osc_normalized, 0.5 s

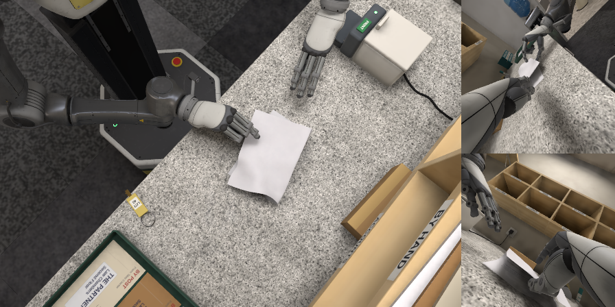R 483 -11 54, 79 20 -57, 56 14 82, 20, tips 14 25 134, 16 76 135, 7 47 80, -11 44 71. L 487 252 52, 27 2 -96, -20 98 -4, 39, tips 31 -105 101, 29 -155 105, 5 -166 110, -19 -156 105. Camera 623 -233 953, -15 17 -97, 75 66 -1

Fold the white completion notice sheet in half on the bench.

[-0.258, -0.065, 0.027, 0.000, 0.000, 0.000, 0.61, 0.000, 0.000, 0.000, 0.000, 0.000, 0.000, 0.000, 0.000, 0.000, 0.000, 0.000, 0.000, -0.002, 0.000, 0.001, 0.000, 0.000, 0.000, 0.25, 0.000, 0.000, 0.000, 0.000, 0.000, 0.000, 0.000, 0.000, 0.000, 0.000, 0.000, 0.000]
